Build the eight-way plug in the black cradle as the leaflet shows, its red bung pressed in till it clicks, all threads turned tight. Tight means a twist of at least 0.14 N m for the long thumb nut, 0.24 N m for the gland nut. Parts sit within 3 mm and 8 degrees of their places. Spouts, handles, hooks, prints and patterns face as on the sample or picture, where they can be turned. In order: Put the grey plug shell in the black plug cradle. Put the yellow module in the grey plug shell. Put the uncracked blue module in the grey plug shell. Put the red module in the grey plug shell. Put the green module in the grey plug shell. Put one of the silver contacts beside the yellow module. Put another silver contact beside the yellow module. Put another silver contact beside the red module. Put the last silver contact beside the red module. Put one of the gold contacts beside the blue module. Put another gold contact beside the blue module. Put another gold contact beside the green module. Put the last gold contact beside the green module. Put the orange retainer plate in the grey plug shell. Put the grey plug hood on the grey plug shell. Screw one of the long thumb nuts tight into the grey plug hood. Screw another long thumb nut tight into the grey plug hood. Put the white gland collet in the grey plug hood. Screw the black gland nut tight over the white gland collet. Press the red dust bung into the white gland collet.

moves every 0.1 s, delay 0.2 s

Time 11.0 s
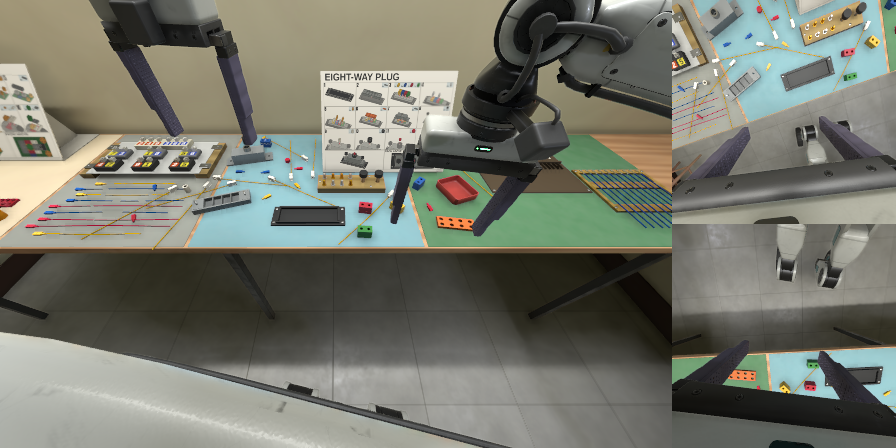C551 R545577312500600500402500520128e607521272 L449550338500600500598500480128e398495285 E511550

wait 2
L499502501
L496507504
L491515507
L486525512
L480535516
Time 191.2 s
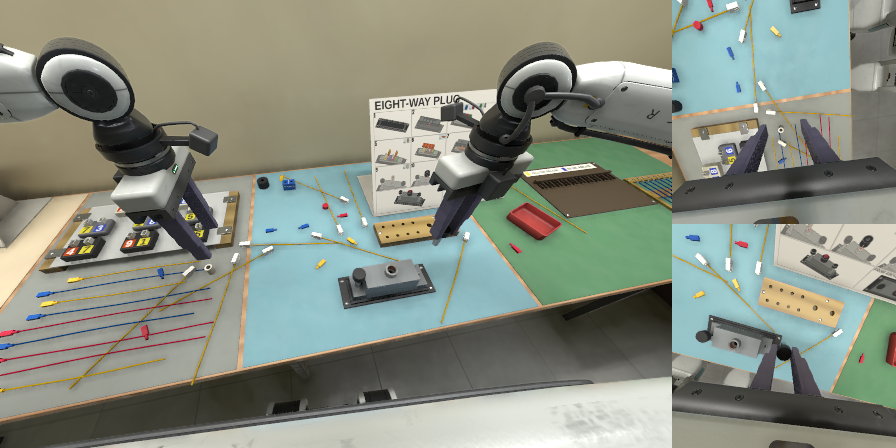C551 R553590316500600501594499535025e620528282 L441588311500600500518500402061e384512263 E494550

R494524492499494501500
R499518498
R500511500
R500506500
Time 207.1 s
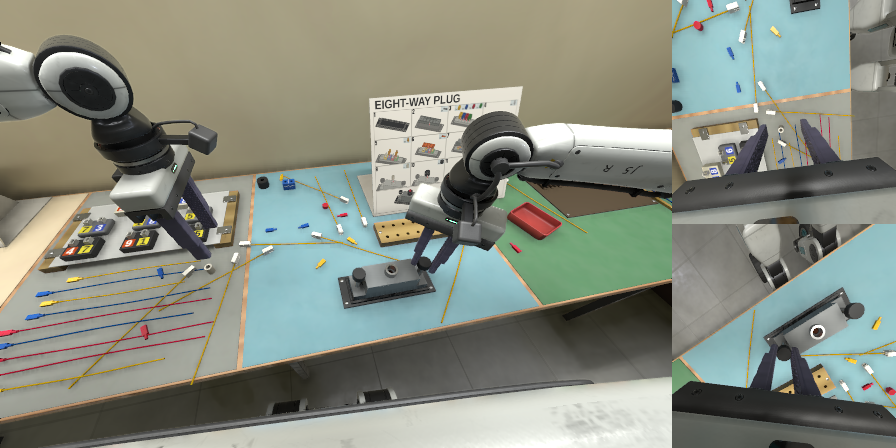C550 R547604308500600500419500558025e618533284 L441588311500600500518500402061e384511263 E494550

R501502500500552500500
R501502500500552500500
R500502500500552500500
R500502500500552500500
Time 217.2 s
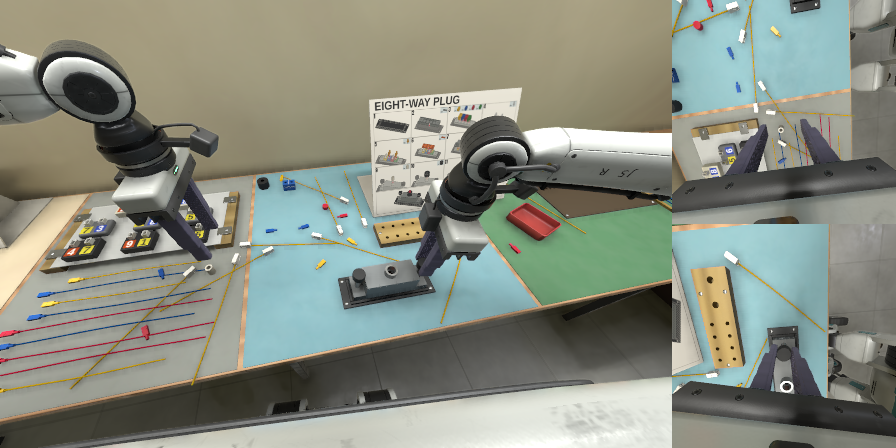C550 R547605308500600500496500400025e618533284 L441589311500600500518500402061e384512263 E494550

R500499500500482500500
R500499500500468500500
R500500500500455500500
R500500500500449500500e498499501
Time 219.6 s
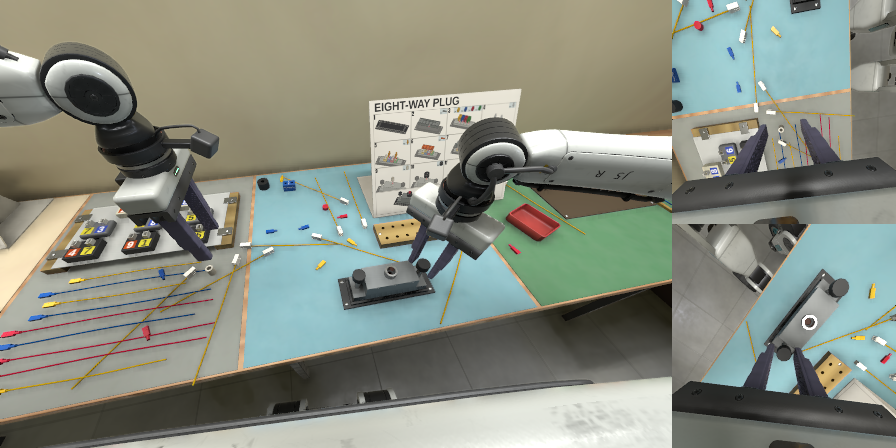C550 R547606308500600500428500569036e618534284 L441589311500600500518500402061e384512263 E494550

R500499500500448500500
R500499500500449500500
R500501500500449500500
R500501500500448500500e500498500
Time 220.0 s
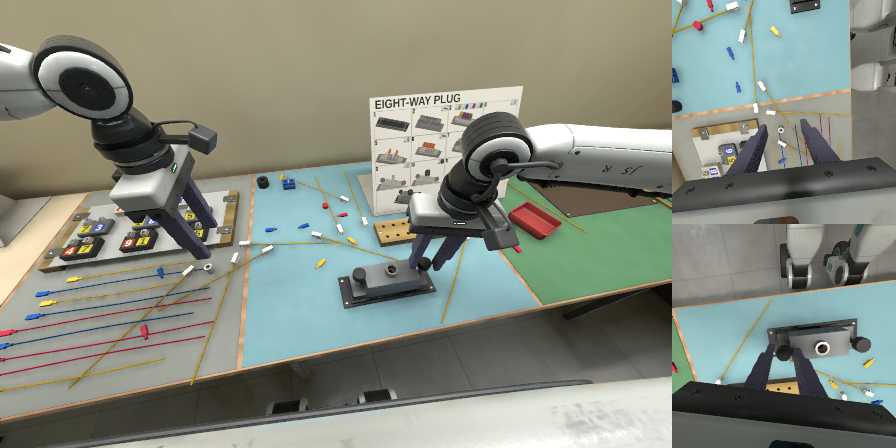C551 R547604308500600500400500498036e618533284 L441588311500600500518500402061e384511263 E494550

R500500500500450500500
R500500501500462500500
R500501500500476500500
R500500500500488500500
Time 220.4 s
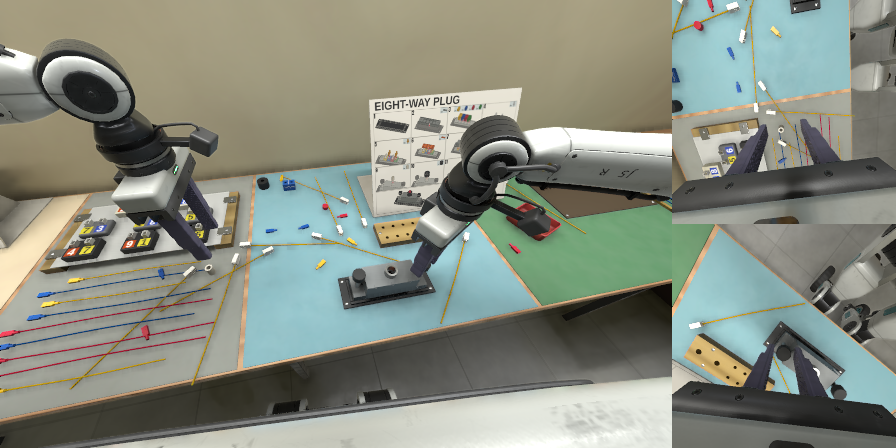C550 R547605308500600500429500429036e618534284 L441589311500600500518500402061e384512263 E494550

hold
hold
R500500500500501500464
R500500500500502500500
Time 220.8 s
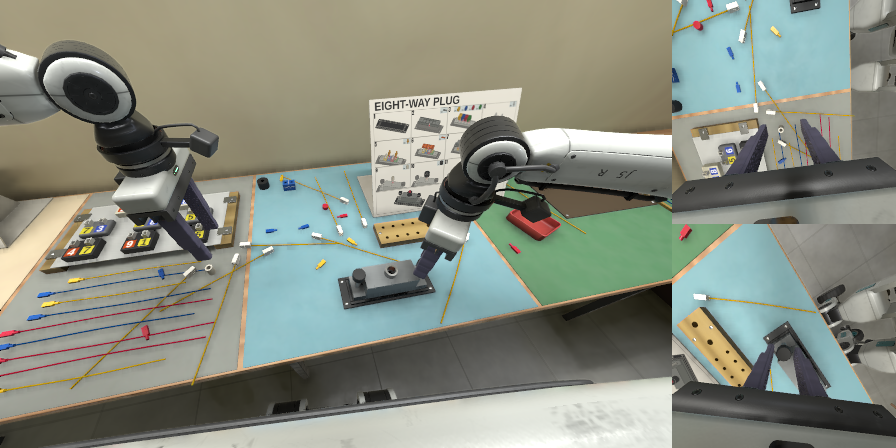C550 R547605308500600500447500415036e618534284 L441589311500600500518500402061e384512263 E494550

R500501500500509500500
R500501500500518500500
R500501500500532500500
R500501500500545500500e500499500
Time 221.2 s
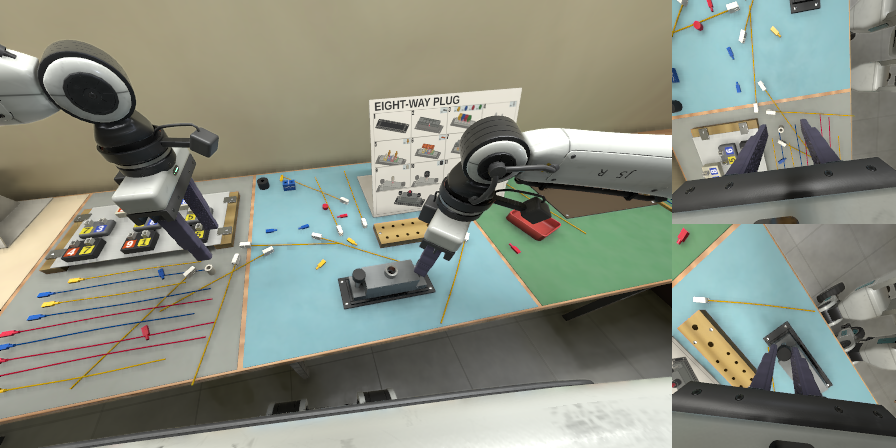C551 R547605308500600500442500418026e618534284 L441589311500600500518500402061e384512263 E494550

R500501500500551500500
R500501500500552500500
R500501500500552500500e500500500
R500501500500552500500
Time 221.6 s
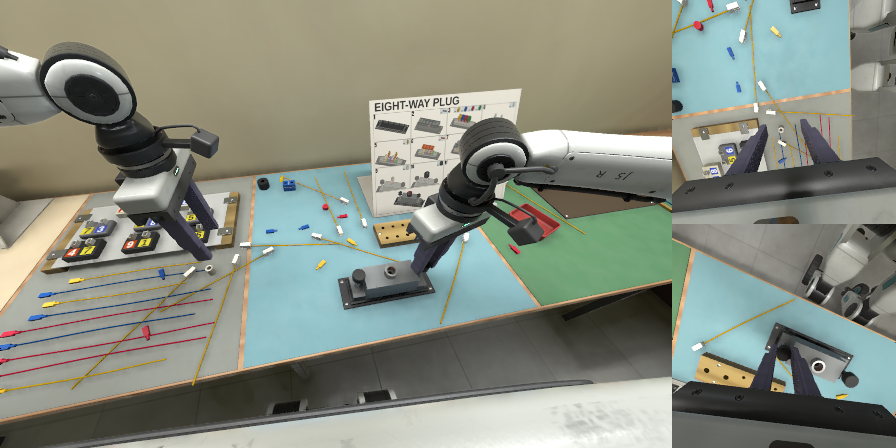C550 R547606308500600500406500466025e618534284 L441589311500600500518500402061e384512263 E494550

R500501500500551500500
R500501500500551500500e499497500
R500501500500552500500
R500501500500552500500
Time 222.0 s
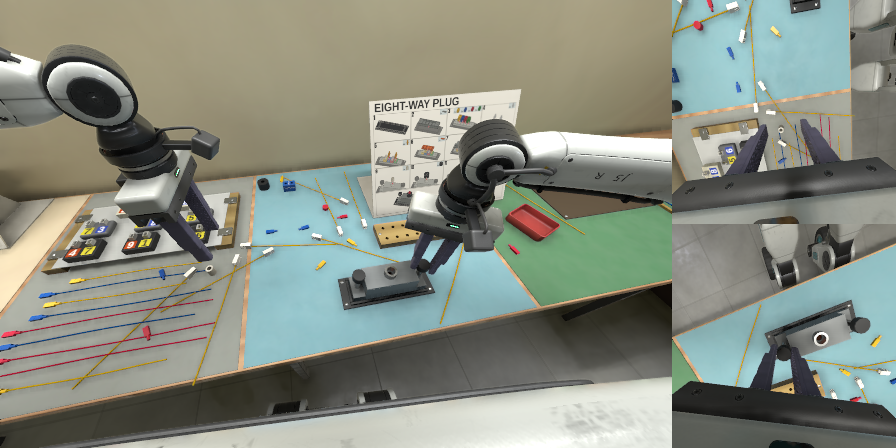C550 R547606308500600500409500542025e618535284 L441590311500600500518500402061e384512263 E494550

R500501500500552500500
R500501500500552500500
R500501500500552500500
R500501500500552500500e500497500
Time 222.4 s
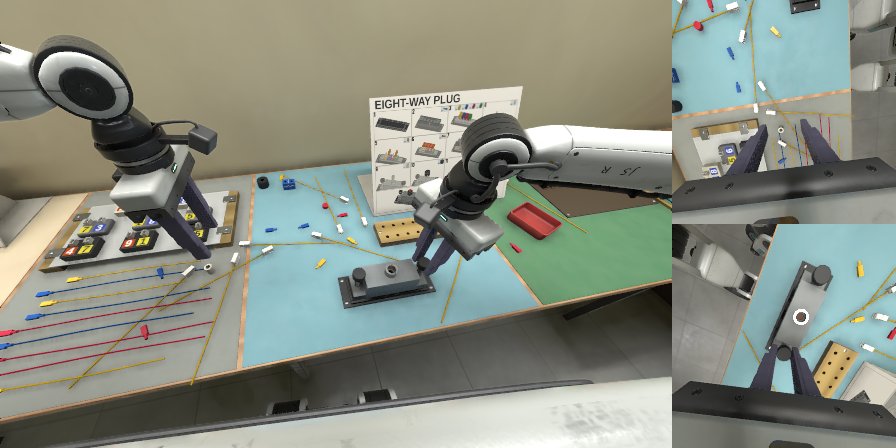C550 R547604308500600500465500594025e618533284 L441588311500600500518500402061e384511263 E494550

R500501500500552500500
R500501500500551500500
R500501500500551500500
R500501500500552500500
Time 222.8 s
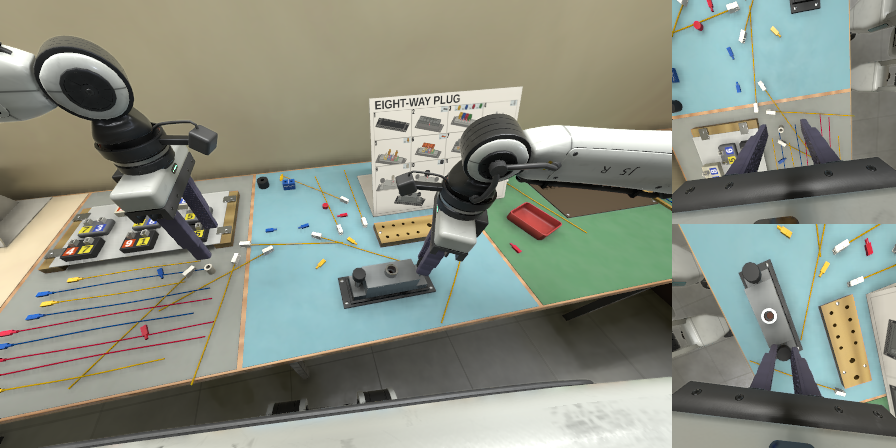C550 R547605308500600500541500591025e618533284 L441588311500600500518500402061e384511263 E494550

R500501500500552500500
R500501500500552500500e500497500
R500501500500552500500
R500501500500552500500
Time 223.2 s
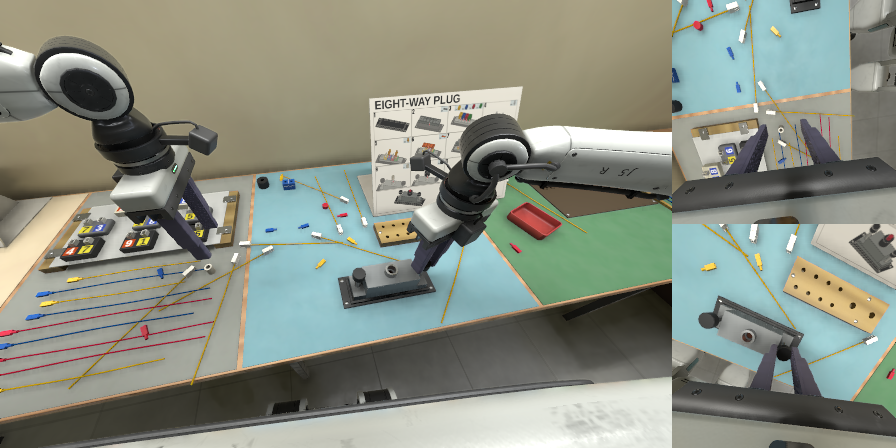C550 R547605308500600500593500536025e618533284 L441588311500600500518500402061e384511263 E494550

R500501500500552500500
R500501500500552500500
R500501500500551500500
R500501500500551500500e500498500
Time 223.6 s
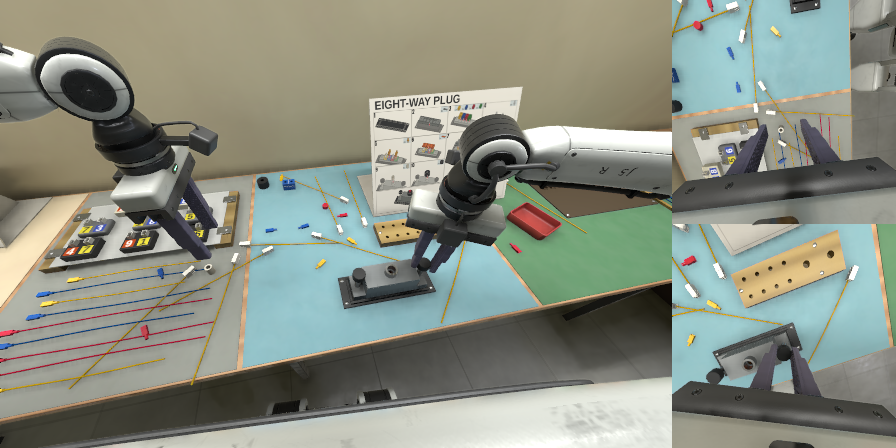C550 R547605308500600500592500460025e618533284 L441588311500600500518500402061e384511263 E494550

R500501500500552500500
R500501500500550500500
R500501500500538500500
R500501500500525500500
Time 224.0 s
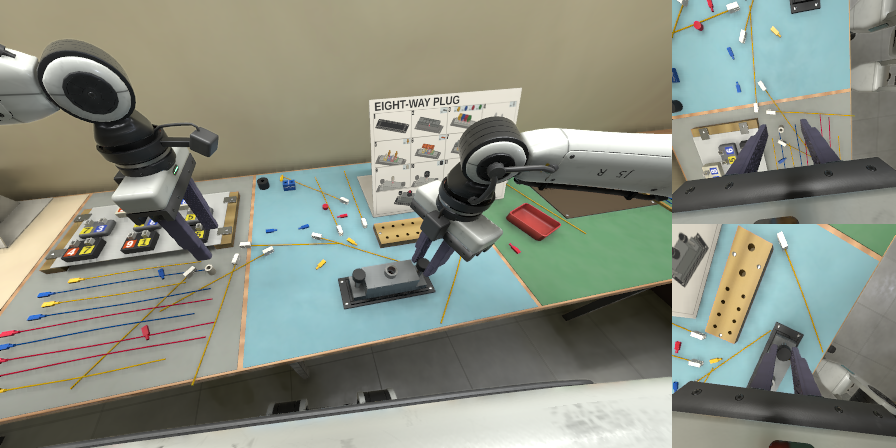C550 R547606308500600500537500407025e618534284 L441589311500600500518500402061e384512263 E494550

R500501500500512500500
R500501500500504500500
hold
hold
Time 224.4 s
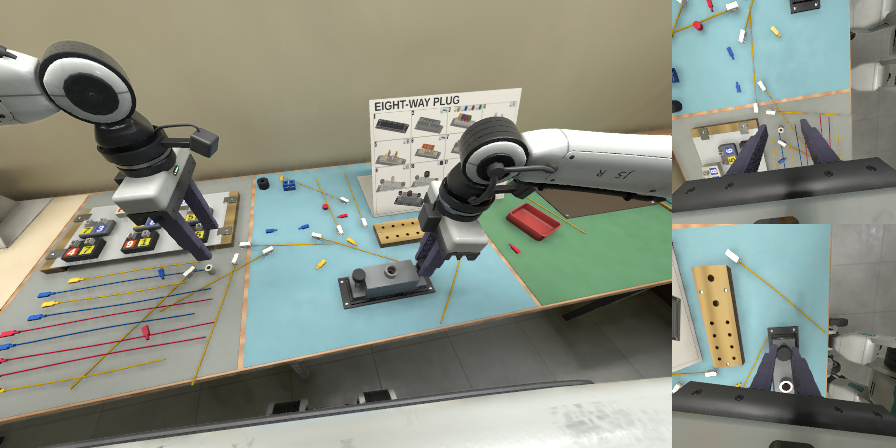C550 R547605308500600500497500400025e618534284 L441589311500600500518500402061e384512263 E494550

R500500500500499500511
R500500500500498500500
R500500500500491500500
R500500500500482500500
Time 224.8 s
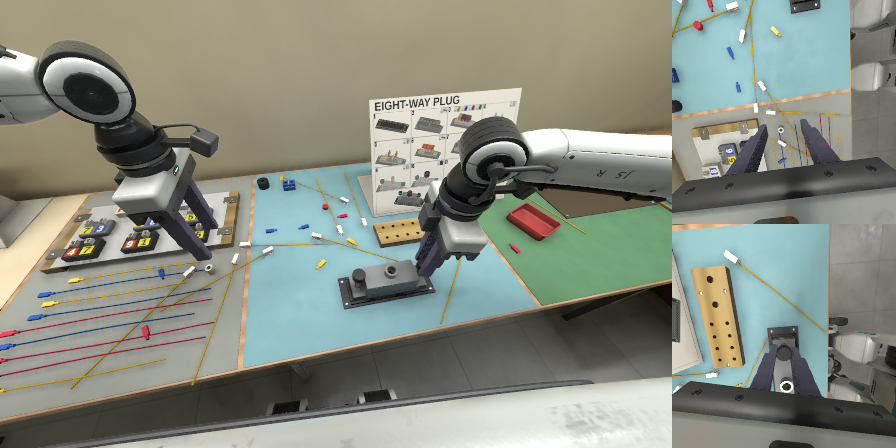C551 R547605308500600500497500400025e618534284 L441589311500600500518500402061e384512263 E494550

R500499500500467500500e500497500
R500499500500454500500
R500500500500448500500
R500501500500447500500
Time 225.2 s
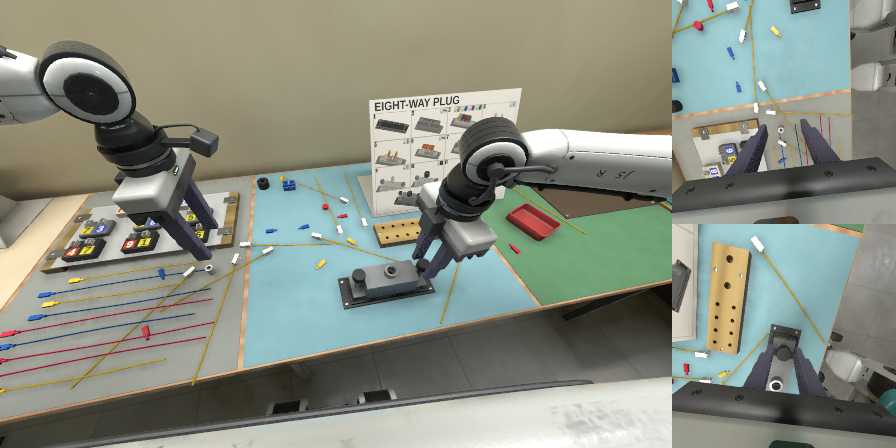C551 R547605308500600500533500406036e618534284 L441589311500600500518500402061e384512263 E494550

R500500500500447500500e500499500
R500500500500447500500
R500500500500446500500
R500500500500446500500
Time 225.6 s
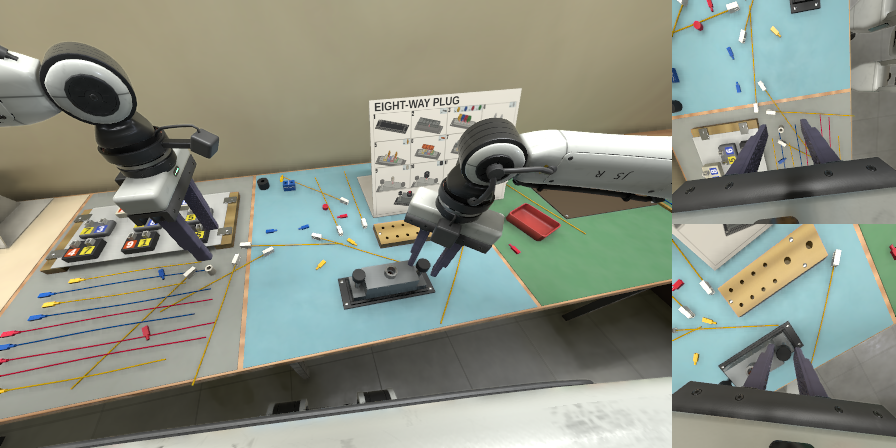C551 R547606308500600500591500458036e618534284 L441589311500600500518500402061e384512263 E494550

R500500500500447500500e501496499
R500500500500447500500
R500499500500447500500
R500499500500447500500
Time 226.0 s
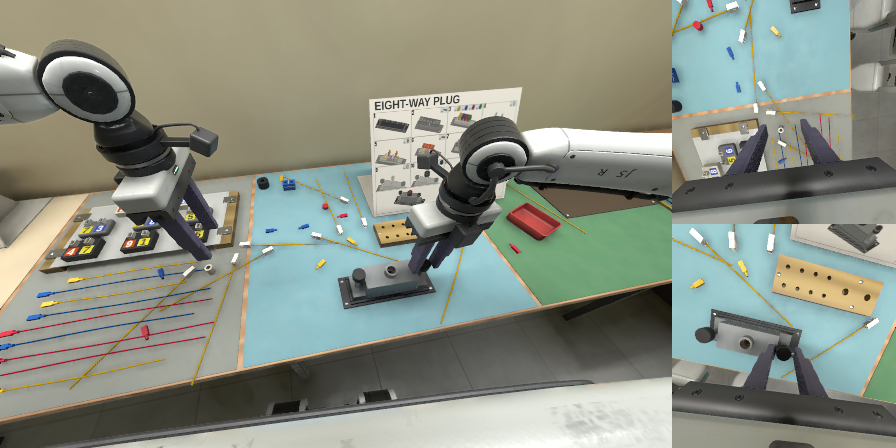C550 R547605308500600500593500536036e618533284 L441588311500600500518500402061e384511263 E494550

R500500500500447500500
R500501500499446500500e501500500
R500501500499446500500
R500500500500447500500
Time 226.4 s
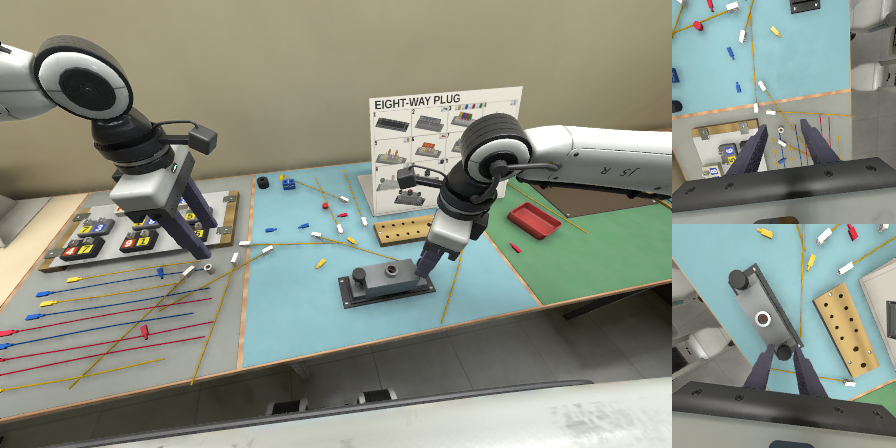C551 R547605308500600500538500592036e618533284 L441588311500600500518500402061e384511263 E494550

R500500500500447500500
R500500500500447500500e499497500
R500500500500447500500
R500499500500446500500
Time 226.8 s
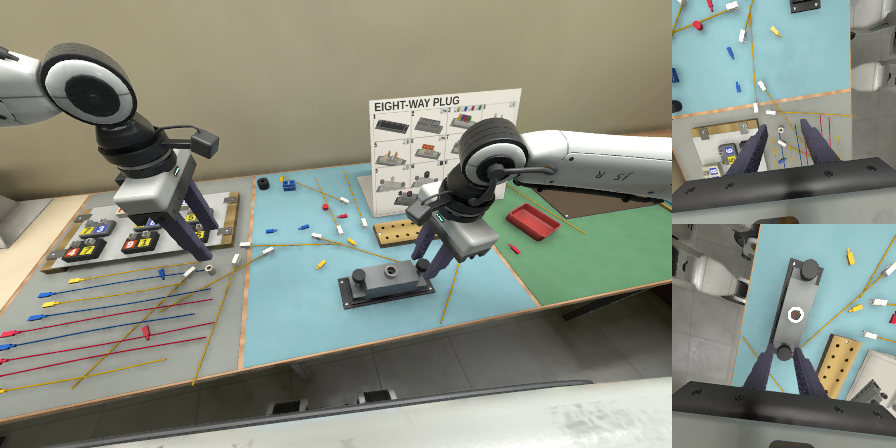C550 R547606308500600500460500592036e618535284 L441589311500600500518500402061e384512263 E494550

R500500500500446500500
R500501500500449500500
R500500500500461500500e498499501
R500500500500475500500
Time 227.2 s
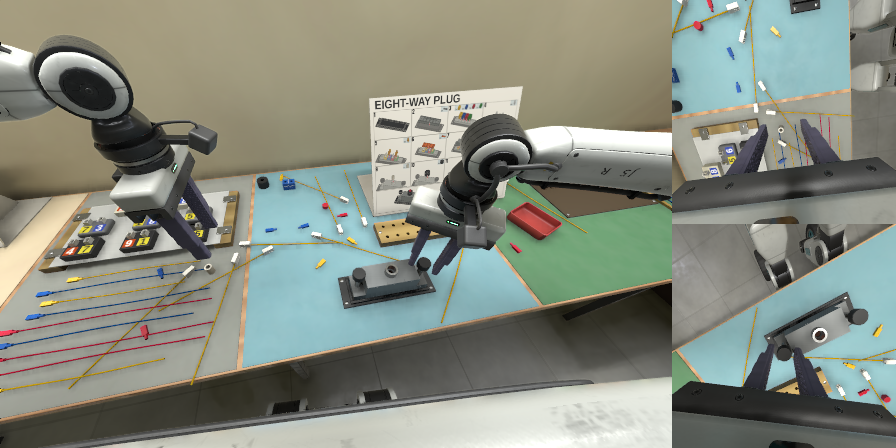C550 R547605308500600500406500535036e618533284 L441588311500600500518500402061e384511263 E494550

R500500500500488500500
hold
hold
R500500500500501500464
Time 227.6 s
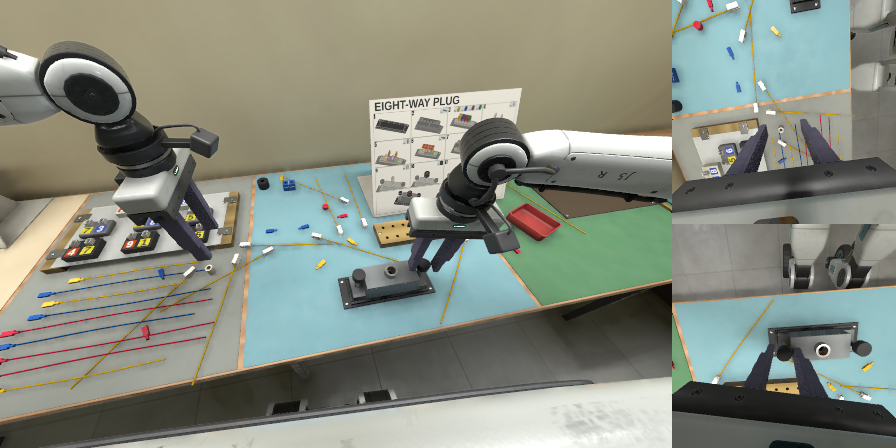C551 R547606308500600500400500503036e618534284 L441589311500600500518500402061e384512263 E494550

R500500500500503500500
R500501500500509500500
R500501500500517500500
R500501500500531500500
R500501500500544500500e498497501
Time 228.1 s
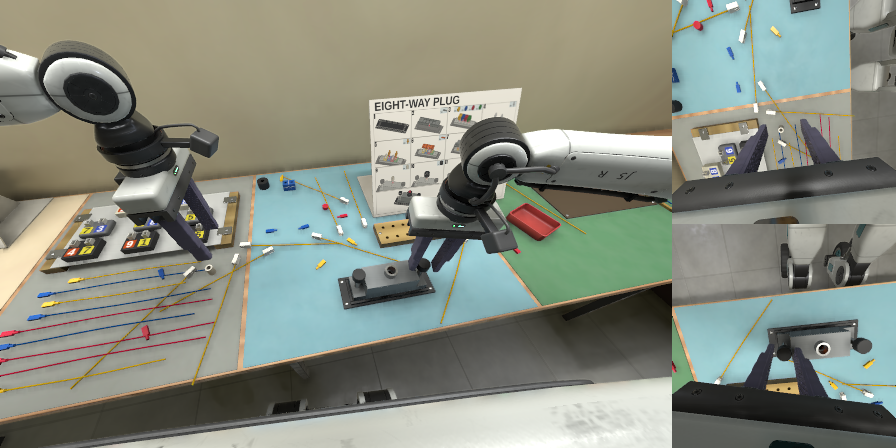C551 R547606308500600500400500509028e618534284 L441589311500600500518500402061e384512263 E494550

R500501500500549500500
R500501500500549500500
R500501500500549500500
R500501500500550500500
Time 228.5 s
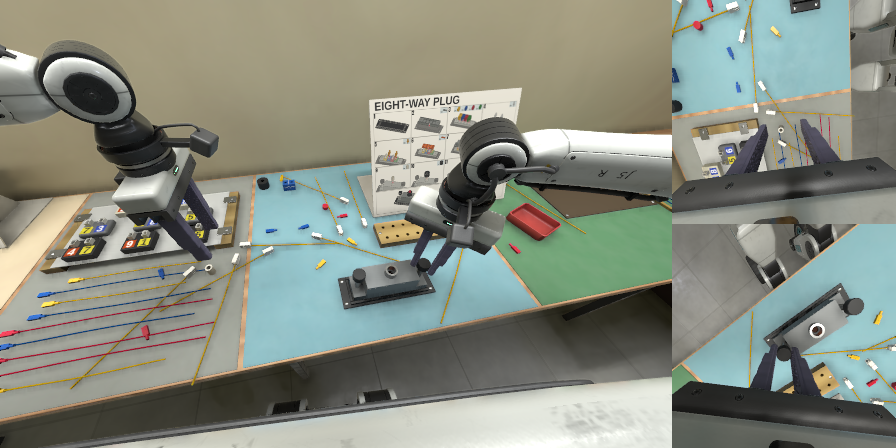C550 R547605308500600500422500563025e618534284 L441589311500600500518500402061e384512263 E494550

R500501500500550500500
R500501500500549500500e500498500
R500501500500549500500
R500501500500548500500
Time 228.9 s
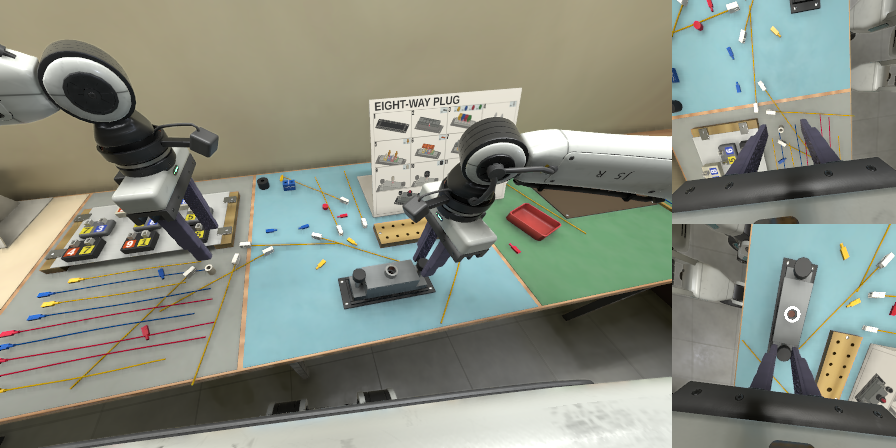C550 R547605308500600500486500599025e618534284 L441589311500600500518500402061e384512263 E494550

R500501500500537500500
R500501500500525500500
R500501499500513500500
hold
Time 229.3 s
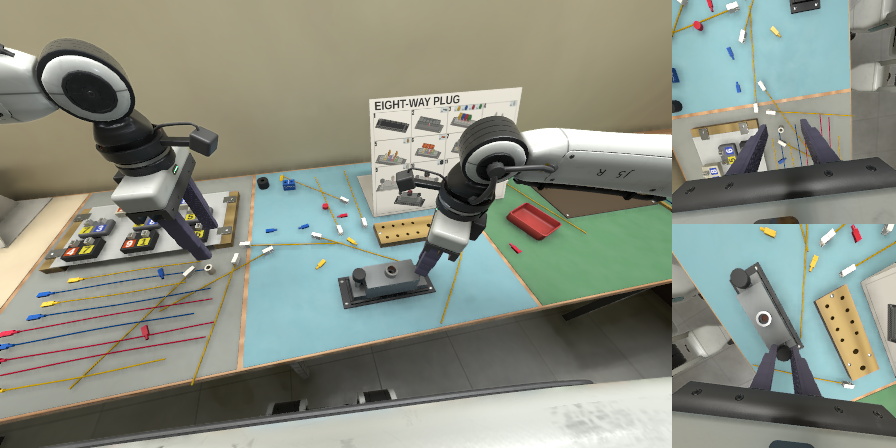C550 R547605308500600500549500587025e618534284 L441588311500600500518500402061e384511263 E494550

hold
R500501499500501500513 L499501500500500500472
L498503500
L492510501
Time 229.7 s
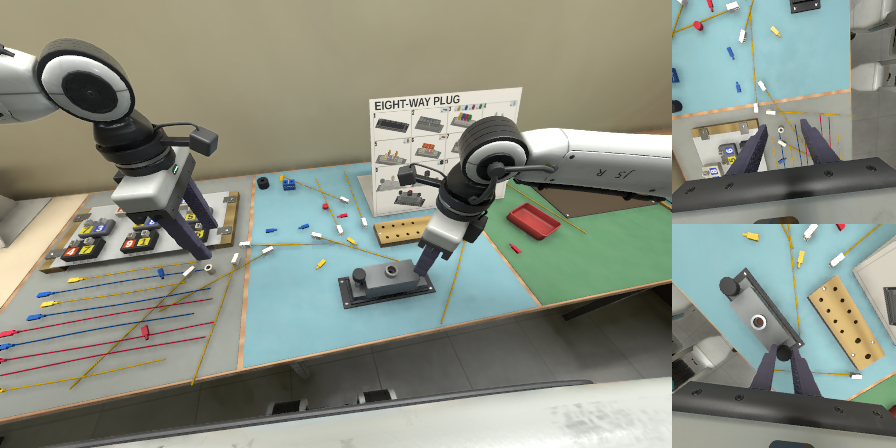C551 R547605308500600500558500581025e618534284 L441589311500600500518500402061e384511263 E494550

L486519502500501500500
L479530504
L475538504500501500500e490516494
L479540503e493516497
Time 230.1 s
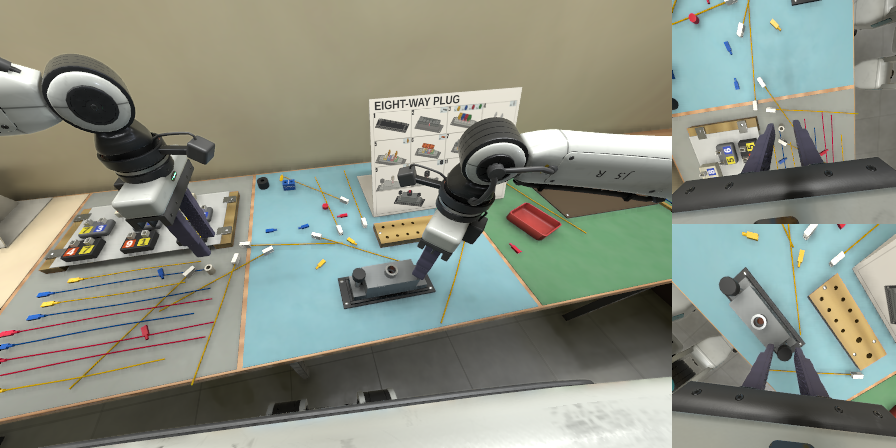C550 R547606307500600500559500581038e618534284 L437593312500600500517500401033e382514262 E494550

L486537502e496515500
R500498501 L492527501e498511501
R500493501 L497516500e500504501
R502483500 L499507500
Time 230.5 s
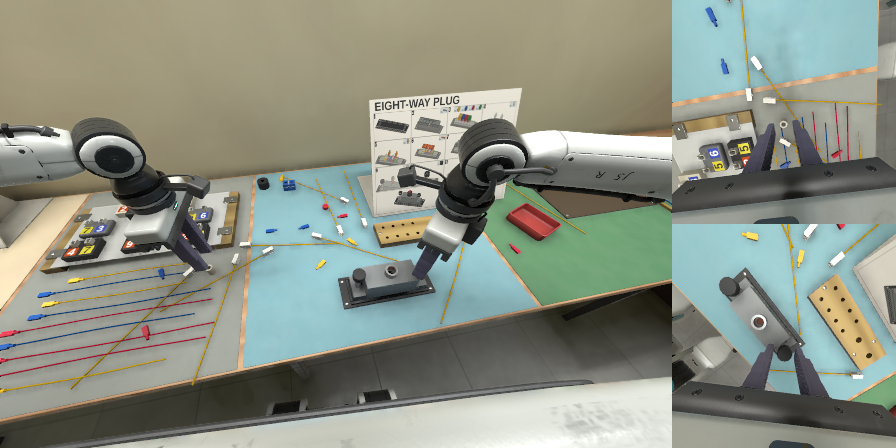C550 R547606308500600500559500581038e618534284 L429610313500600500516500401033e379522261 E494550

R507473500 L500503500
R521471502
R536475503e522490472
R547483504
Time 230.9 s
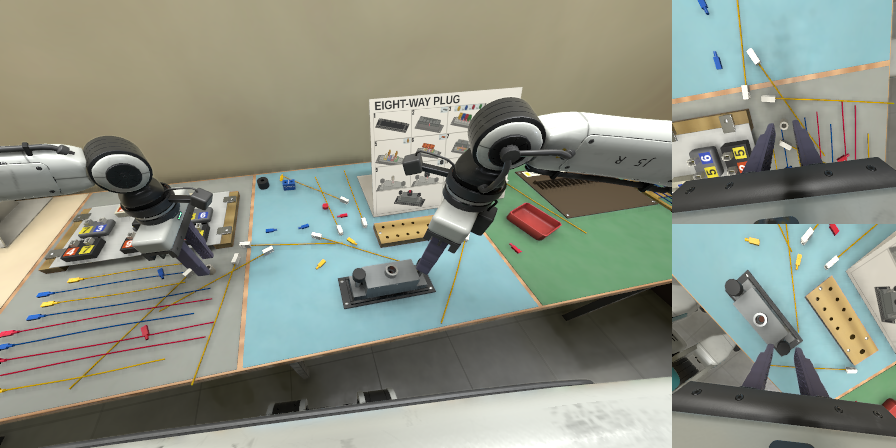C551 R548598308500600500559500581038e619532283 L428614313500600500516500401033e379523261 E494550

R553491504
R555495504
R554496505
R549496505
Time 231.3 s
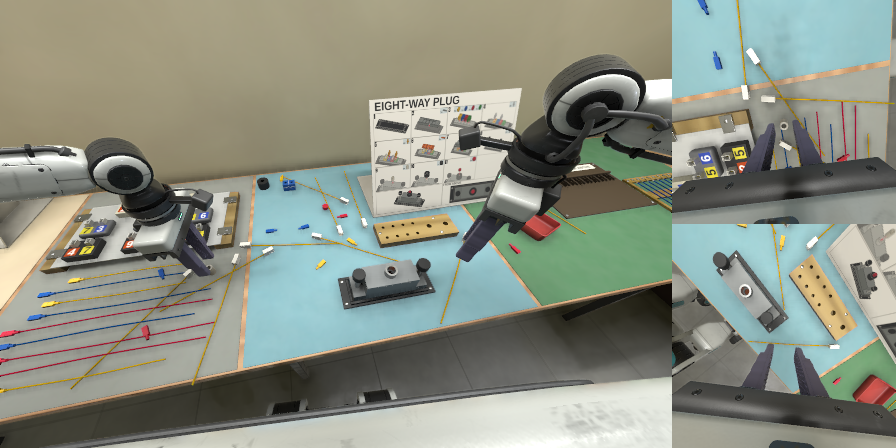C550 R567591309500600500559500581038e630531268 L428615313500600500516500401033e379523261 E494550

R541497503
R525498502
R511499501
R504499501
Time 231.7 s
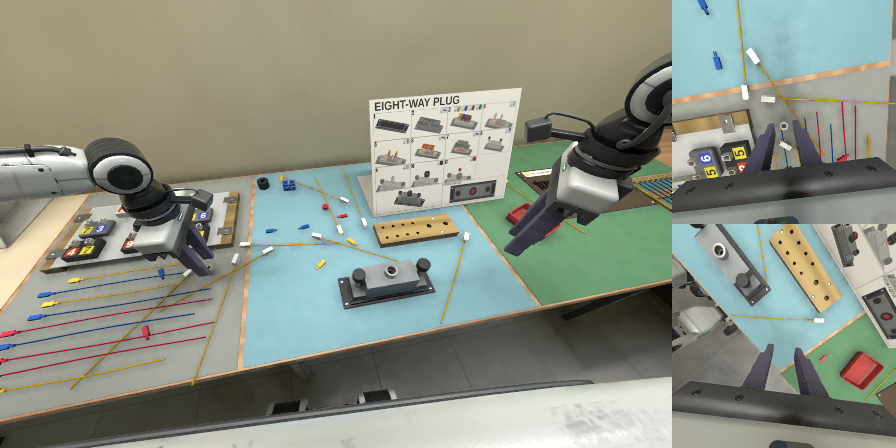C551 R588589311499600500559500581038e636533254 L428615313500600500516500401033e379523261 E494550

hold
hold
hold
L500502500
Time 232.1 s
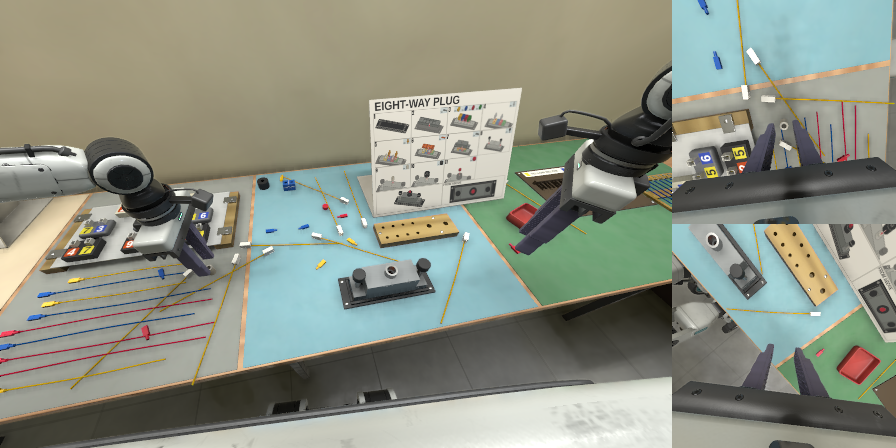C550 R592589312500600500559500581038e637534253 L428615313500600500516500401033e379523261 E494550

L500504500
L500508500
L500510500
L499508500
L499504500
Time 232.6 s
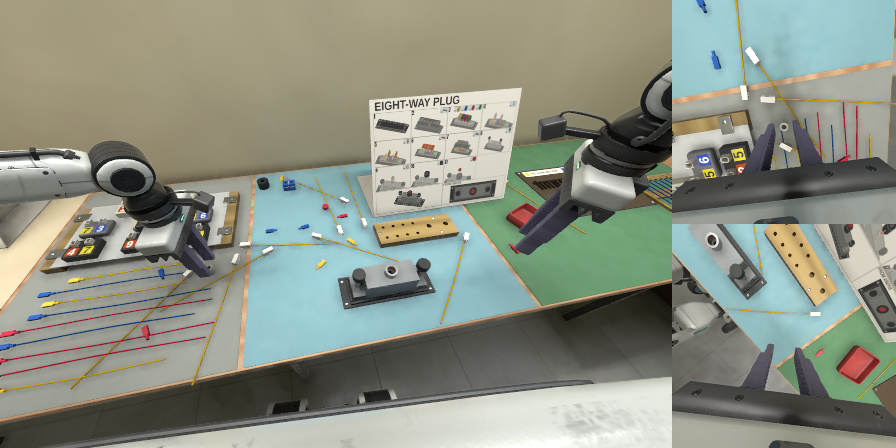C550 R591589312500600500559500581038e637534253 L428616313500600500516500401033e379523262 E494550

L500502500
hold
hold
hold
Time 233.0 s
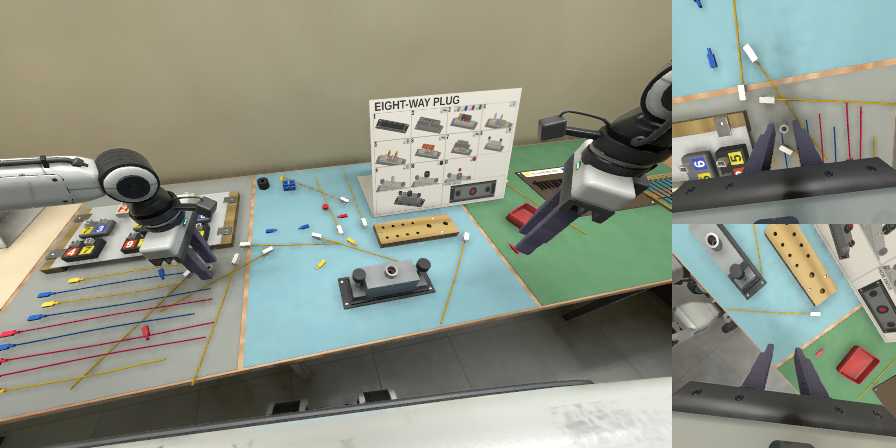C550 R591589312500600500559500581038e637534253 L427619313500600500516500401033e379525262 E494550

L500500500500501500467
hold
hold
hold
hold
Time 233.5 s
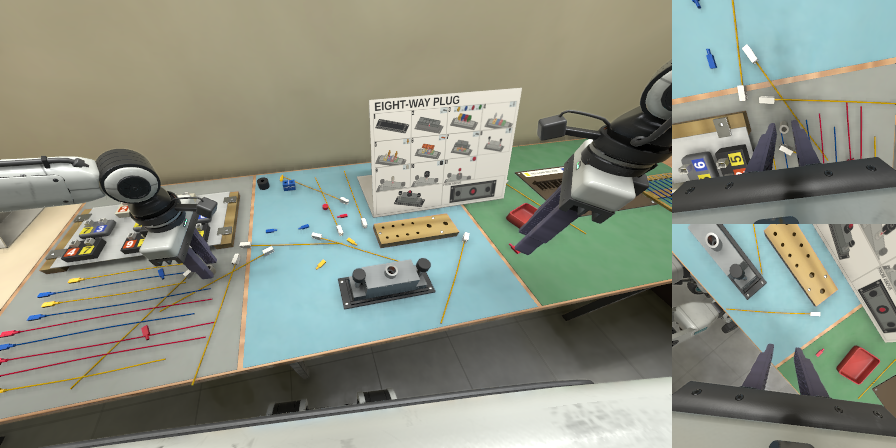C551 R591589312500600500559500581038e637534253 L428619313500600500515500401018e379525262 E494550

hold
R501500500 L500499500
R503500500 L500498500
R509500501 L501491500
R517500502 L502481500
R519500501 L508472499
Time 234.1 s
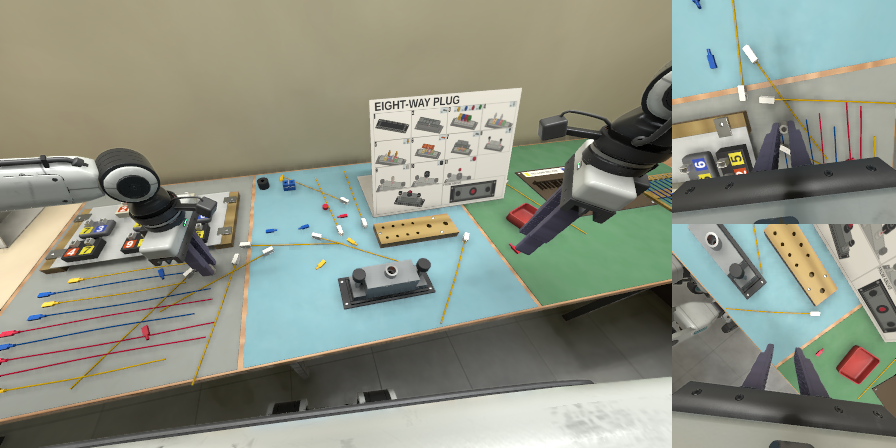C551 R592589312500600500559500581038e637534253 L428618313500600500515500401015e379524262 E494550

R513500501 L519467498
R505501501 L533470497
L544479497e521484521
L551487496e529484527
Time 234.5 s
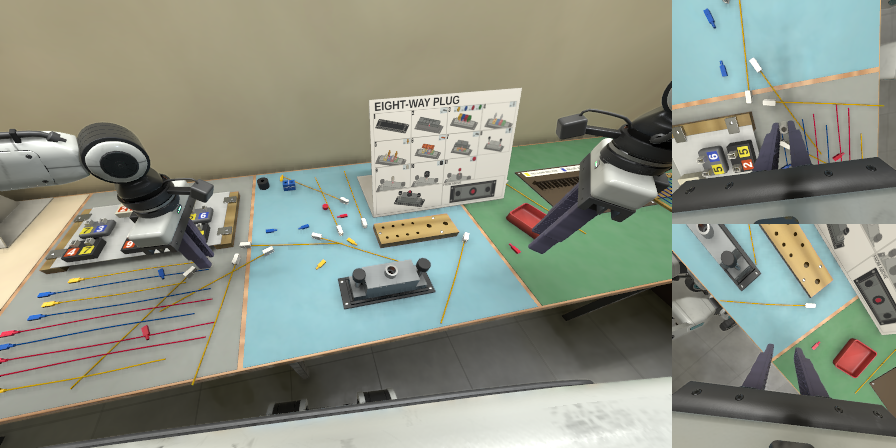C550 R598589312500600500559500581038e637534250 L432607313500600500515500401015e380520262 E494550

L555491495e532488528
L556493495e534489527
L555493495
L555493496
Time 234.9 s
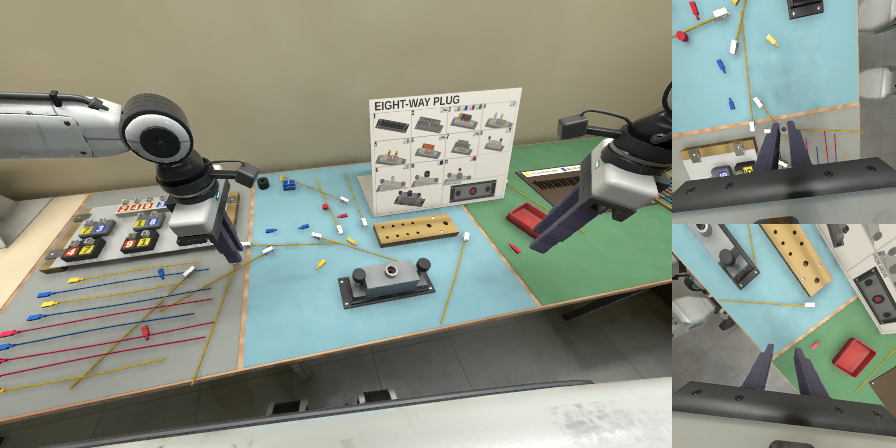C551 R599589312500600500559500581038e637534249 L453600311499600500515500401015e392514273 E494550

L555493496
L555493495e544493519
L555493495e545492515
L555492496e547496513
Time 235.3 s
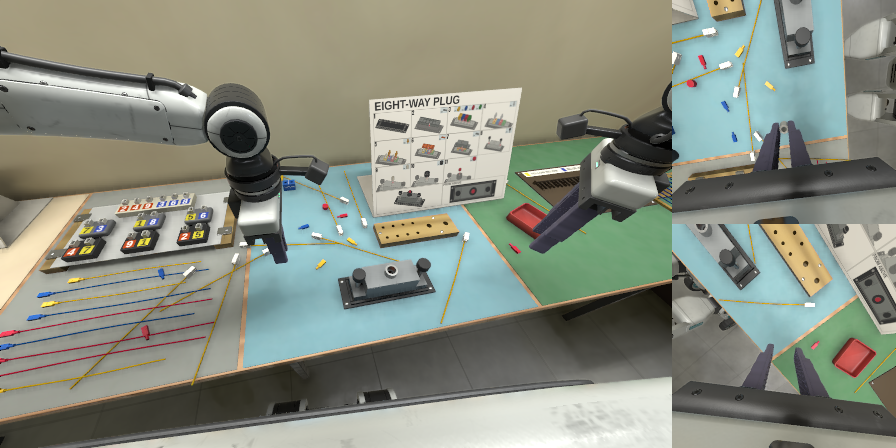C551 R599589312500600500559500581038e637534249 L477597309499600500515500401015e409511284 E494550

L555492496e548499510
R500499500 L555493495e549499507
L555493495e549501504
L552497496e547504501
